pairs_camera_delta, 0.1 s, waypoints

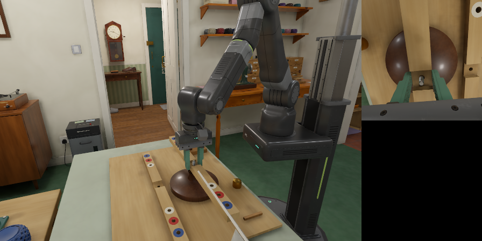R 44 147 693, 3 94 34, -94 14 -30, 34. Base. Camera 470, -3 -94 -33

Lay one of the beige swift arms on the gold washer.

position x=+0 y=+8 z=+3 rotation rx=-0.1 ry=-0.5 rz=+0.0 grip=+14 | base forward=+1 left=+0 turn_left=+0.0
